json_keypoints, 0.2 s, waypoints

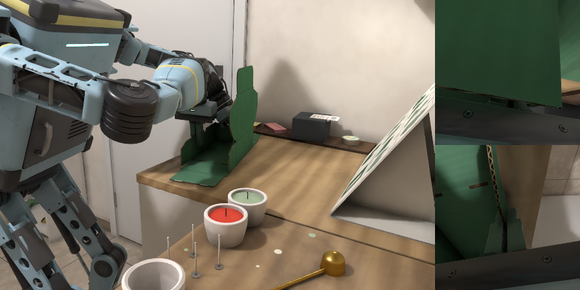R 390 139 898, -1 17 -99, -100 9 2, 3. L 507 281 875, 60 -6 -80, 9 100 0, 3. Base. Camera 678 -758 1185, -24 92 -30, 97 25 1
{"right": {"points": [390.2, 119.0, 1016.2, 400.8, 137.9, 897.7, 378.2, 140.0, 898.2]}, "left": {"points": [435.2, 287.8, 970.7, 508.1, 292.2, 874.8, 506.0, 269.8, 874.9]}, "base": [0.0, 0.0, 0.000]}

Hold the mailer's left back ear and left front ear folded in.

{"right": {"points": [390.9, 118.3, 1015.9, 398.8, 137.7, 897.4, 378.7, 139.4, 898.0]}, "left": {"points": [435.4, 288.7, 954.2, 508.2, 292.3, 858.3, 506.6, 272.4, 858.4]}, "base": [0.0, 0.1, 0.000]}
